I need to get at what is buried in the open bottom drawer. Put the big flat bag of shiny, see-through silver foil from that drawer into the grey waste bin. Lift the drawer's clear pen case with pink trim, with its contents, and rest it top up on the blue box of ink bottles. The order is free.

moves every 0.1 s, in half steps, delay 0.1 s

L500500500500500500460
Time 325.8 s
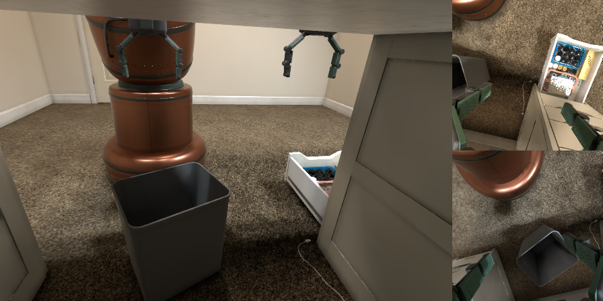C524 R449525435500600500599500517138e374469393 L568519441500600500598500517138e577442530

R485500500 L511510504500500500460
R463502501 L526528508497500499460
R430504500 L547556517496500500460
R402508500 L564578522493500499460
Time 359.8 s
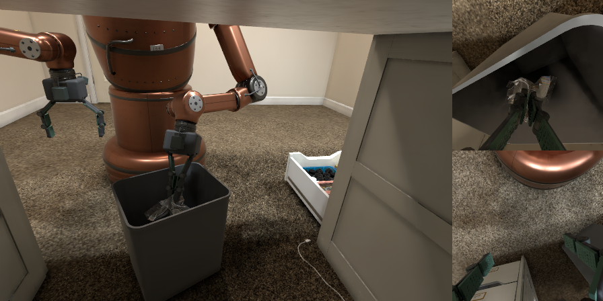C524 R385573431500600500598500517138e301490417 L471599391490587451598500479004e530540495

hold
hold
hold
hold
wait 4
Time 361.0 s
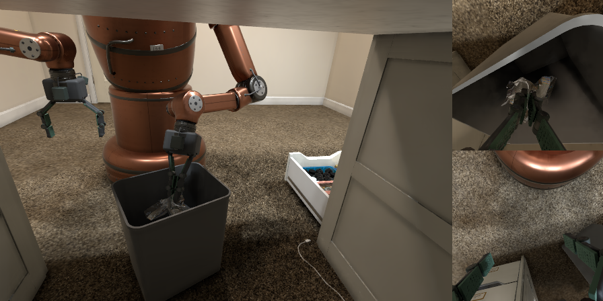C524 R385573431500600500598500517138e301490417 L471599391490587451598500479004e530540495

hold
hold
hold
hold
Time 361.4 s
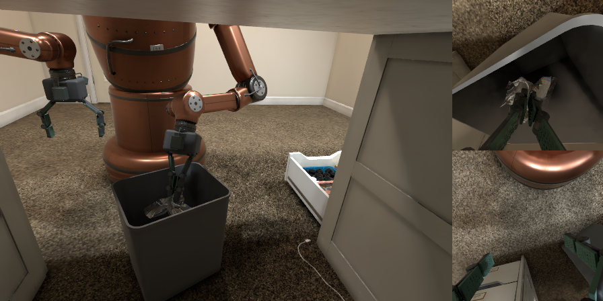C524 R385573431500600500598500517138e301490417 L471599391490587451598500479004e530540495

hold
hold
hold
hold
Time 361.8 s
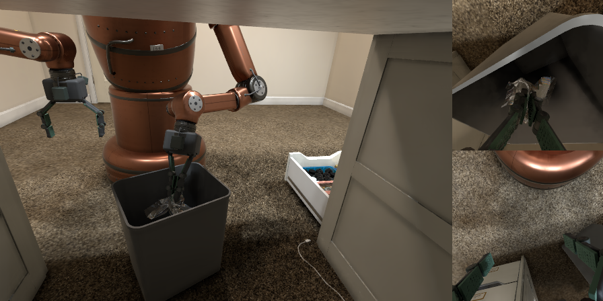C524 R385573431500600500598500517138e301490417 L471599391490587451598500480004e530540495

hold
hold
hold
hold
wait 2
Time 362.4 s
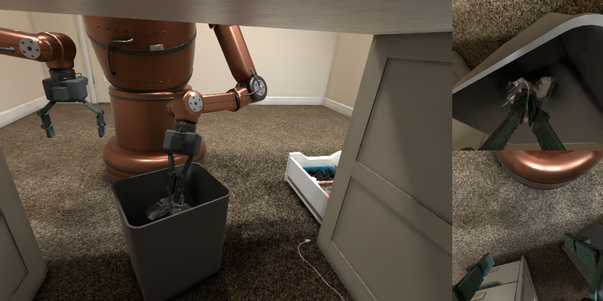C524 R385573431500600500598500517138e301490417 L471599391490587451598500479004e530540495

hold
hold
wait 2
L501500502500500500540
L501500502500500500540
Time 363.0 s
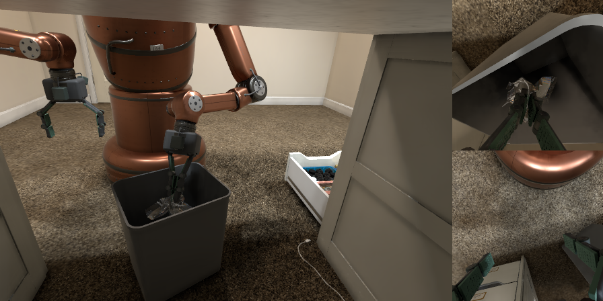C524 R385573431500600500598500517138e301490417 L471599391490587451598500479004e530540495

L501500502500500500540
L500498500500500500540
L500498500500500500540
L500498500500500500540
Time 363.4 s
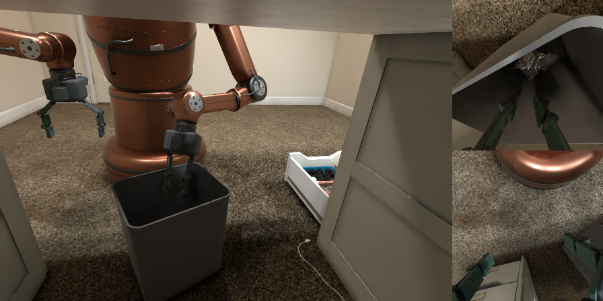C524 R385573431500600500598500517138e301490417 L471599391490587451598500479033e530540495

L500498500500500500540
L500500500500500500540
L500500500500500500540
L500500500500500500535
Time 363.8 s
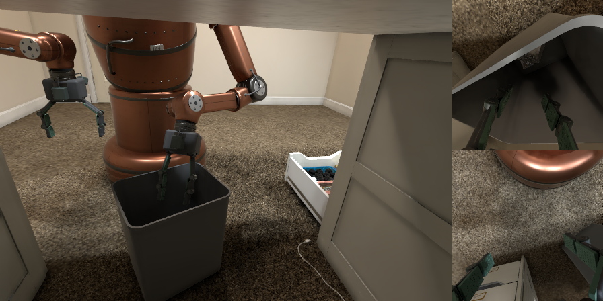C524 R385573431500600500598500517138e301490417 L471598391490587451598500479069e530540495

hold
hold
hold
hold
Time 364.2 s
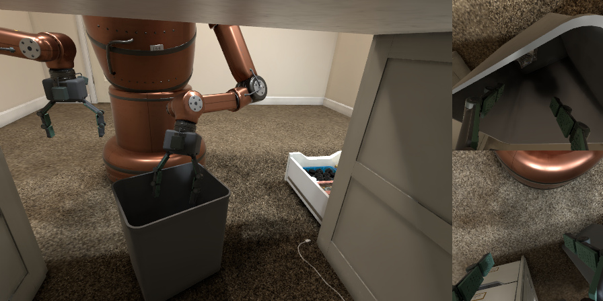C524 R385573431500600500598500517138e301490417 L471599391490587451598500479100e530540495

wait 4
L500496500
L503476503e514492496
L507450506
L514416511
L518390516
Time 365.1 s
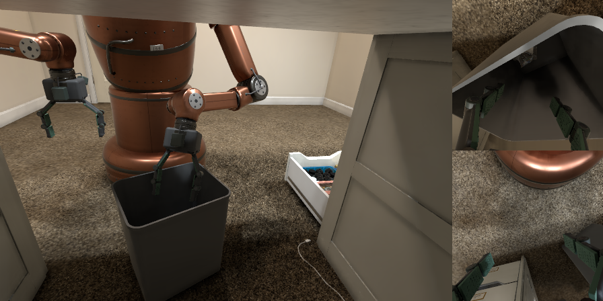C524 R385573431500600501598500517138e301490417 L471597392490587451598500479100e532540494

L533382525500498500500
L549390533503492501500
L569420544506480504500e545472528
L585448550511468506500e536476543
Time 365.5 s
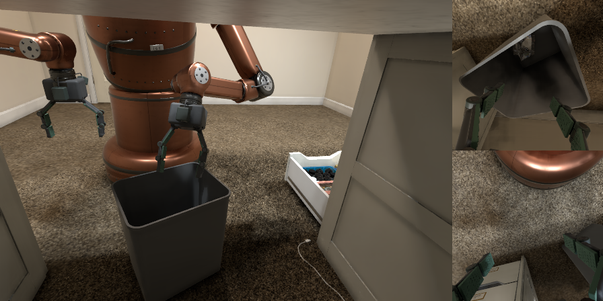C524 R385573431500600500598500517138e301490417 L476577395490587451598500481100e538536495

L600478559514460507500e533478560
L610492561516456506500e526478569
L614502566516456506500
L616504565516456506500
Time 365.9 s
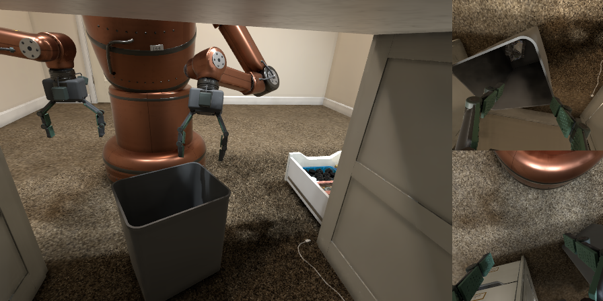C524 R385573431500600501598500517138e301490417 L491571404496589456600505501100e544532504

L616506565516456506500
L616508560516454506500
L612512556516454506500
L605516550514454507500
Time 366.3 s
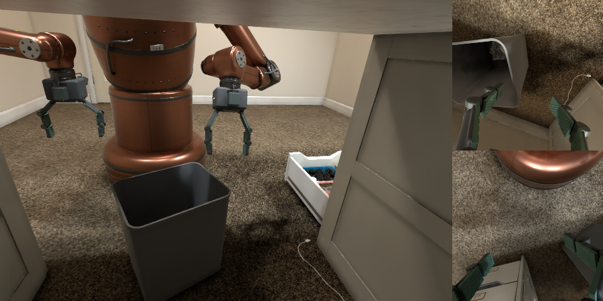C524 R385573431500600501598500517138e301490417 L510572415502593464596508526100e547527517

L598518544512454508500
L589520539510454507500
L585522535508454508500
L582524532508454508500
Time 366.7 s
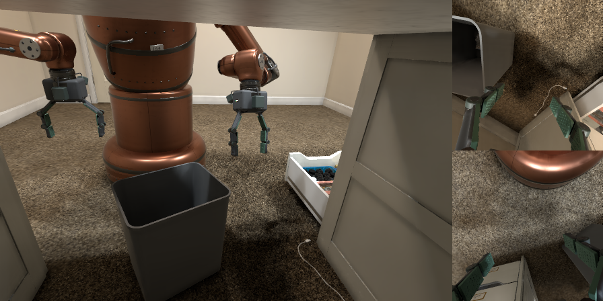C524 R385573431500600501598500517138e301490417 L527575423506596471585510551100e547525526

L583526529508454509500
L582528527508454509500
L585528528508456509500
L585530528508456508500
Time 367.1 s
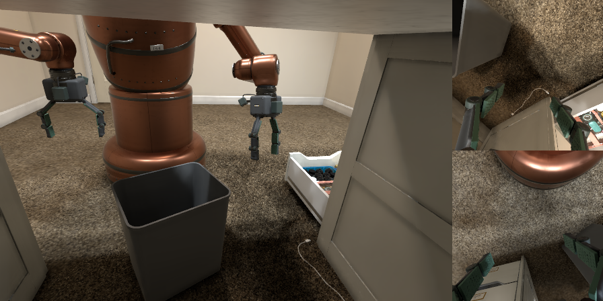C524 R385573431500600500598500517138e301490417 L539578427507597477571512570100e545525531

L583530529508454508500
L582530527508454508500
L582528527508454509500e498504495
L582528527508454509500e502504490
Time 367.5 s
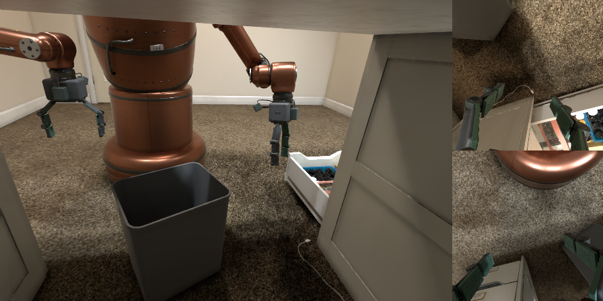C524 R385573431500600500598500517138e301490417 L555584433506598484546511588100e543527532

L582528527508454509500
L581530526508454508500
L583530525508454508500
L584532522508456508500
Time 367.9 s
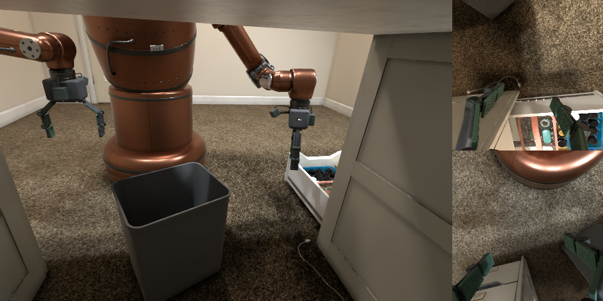C524 R385573431500600501598500517138e301490417 L569589437504599490521509597100e543527530

L593536523507462506500
L601542521506468504500
L614548520505476502500
L621554517505482502500
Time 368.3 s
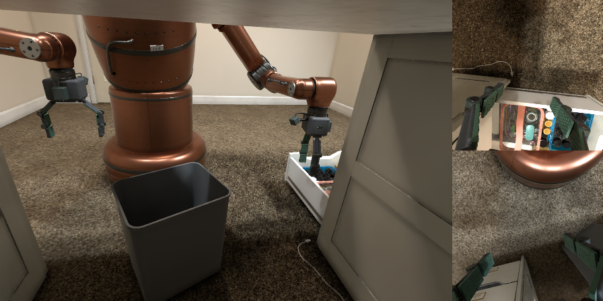C524 R385573431500600500598500517138e301490417 L581594440501600494500506600100e544528525

L619562513504484500500
L612570507504486500500
L586570502504488498500
L560562498503490497500
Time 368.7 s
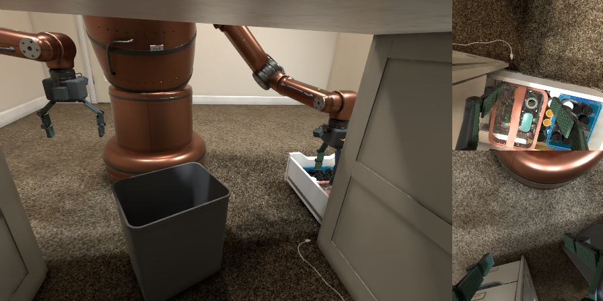C524 R385573431500600500598500517138e301490417 L603606443499600498487502599100e549526514

L531542497
hold
L505506498501500497500
hold
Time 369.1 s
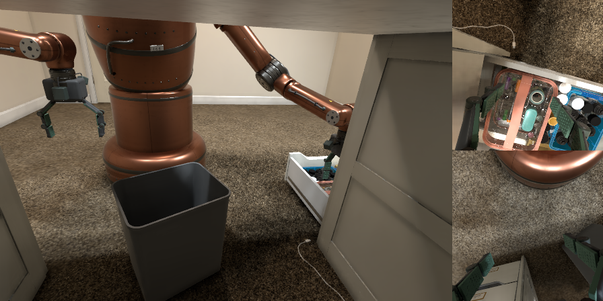C524 R385573431500600500598500517138e301490417 L611614443500600499482500598100e551526506

hold
hold
L499508498
L499518498
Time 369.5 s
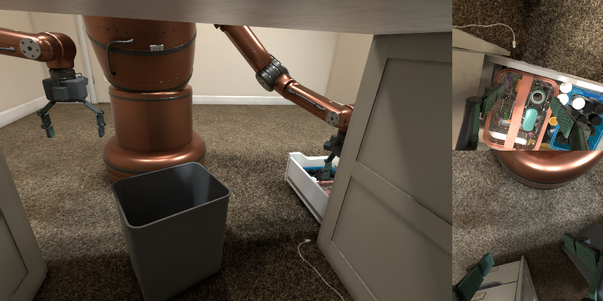C524 R385573431500600500598500517138e301490417 L611614443500600500482500598100e551526505

L498526496
L498526496
L498524496
L502522499
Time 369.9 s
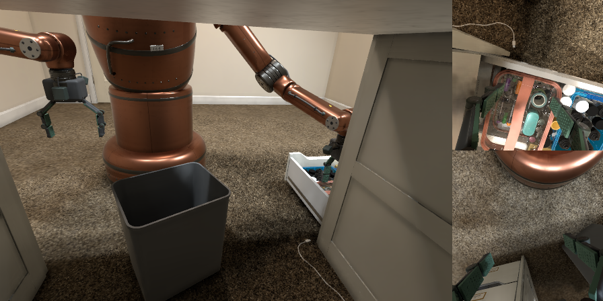C524 R385573431500600500598500517138e301490417 L611618442500600500482500598100e550527503

L508514503
L515508504
L522508506
L525508507
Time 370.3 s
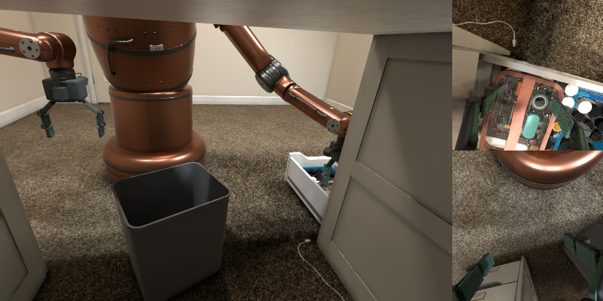C524 R385573431500600500598500517138e301490417 L612620442500600500482500598101e550527501

L526508508
L524508509
L518506507
L511506506
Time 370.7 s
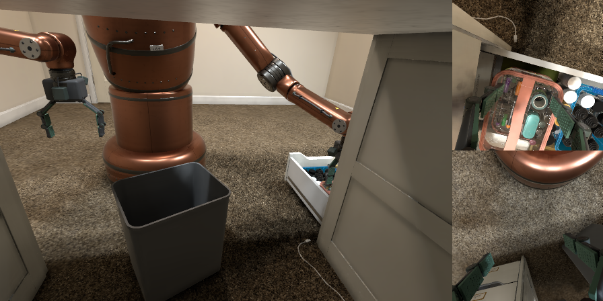C524 R385573431500600500598500517138e301490417 L616620443500600500483500598101e552525498

L506496504
L500486504
L487478501
L470472496499502498500
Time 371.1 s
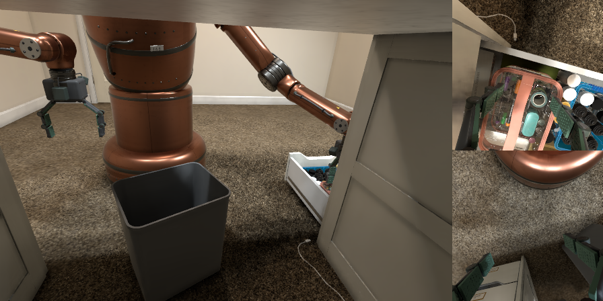C524 R385573431500600501598500517138e301490417 L617619444500600500482500598100e552525498

L448478492
L433486492
L435492491
L448494492e485510526
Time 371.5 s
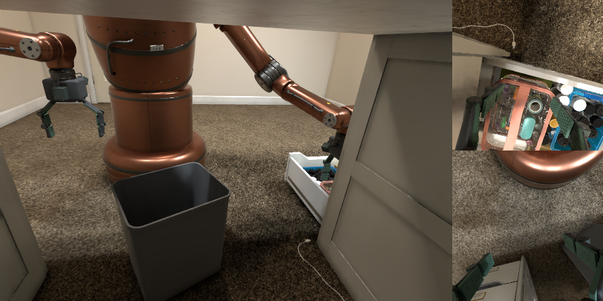C524 R385573431500600500598500517138e301490417 L608615442501600500483501599100e550527505

L469498494
L486498498
hold
hold
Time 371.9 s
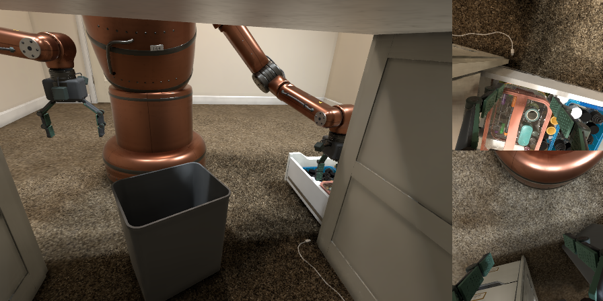C524 R385573431500600500598500517138e301490417 L603615441501600500483500599100e548528509

hold
hold
hold
L499508498501498502527
